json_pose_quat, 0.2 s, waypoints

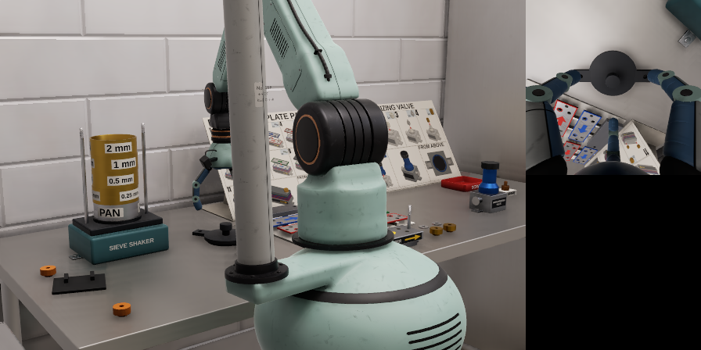R 488 -98 92, -1 0 -100, 100 -1 -1, 107, tips 0 -60 147, 54 31 147, -54 31 147. Base. Camera -766 706 460, 79 -58 -20, -59 -81 0
{"arm": {"position": [0.488, -0.098, 0.092], "rotation": [0.004, -0.711, -0.703, 0.001], "gripper": 0.107, "thumb": [0.000, -0.060, 0.147], "index": [0.054, 0.031, 0.147], "middle": [-0.054, 0.031, 0.147]}, "base": [0.000, 0.000, 0.000]}

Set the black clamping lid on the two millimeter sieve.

{"arm": {"position": [0.487, -0.098, 0.072], "gripper": 0.091, "thumb": [0.000, -0.056, 0.147], "index": [0.045, 0.026, 0.147], "middle": [-0.044, 0.025, 0.147]}}
